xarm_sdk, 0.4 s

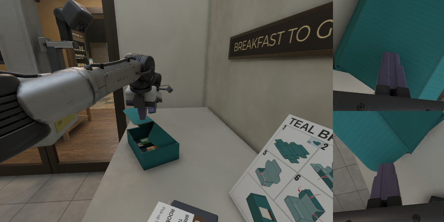R 444 -234 232, 2 31 -95, 97 -25 -6, 0. L 496 -34 180, -11 -50 -86, -74 -54 41, 0. Base. Camera 428 -761 408, 18 94 -30, 98 -20 -2
right.set_servo_cartesian([444.3, -233.9, 232.0, -176.4, -17.6, 74.1])
right.set_gripper_position(0)
left.set_servo_cartesian([495.7, -34.5, 180.3, 154.5, -18.2, -45.3])
left.set_gripper_position(0)
base.move(0.0, 0.0, 0.0)

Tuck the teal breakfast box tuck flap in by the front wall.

right.set_servo_cartesian([430.1, -187.2, 230.1, -185.6, -11.2, 89.1])
left.set_servo_cartesian([512.8, -88.3, 174.2, 158.3, -15.4, -62.2])
left.set_gripper_position(1)
base.move(0.0, -0.1, 0.0)
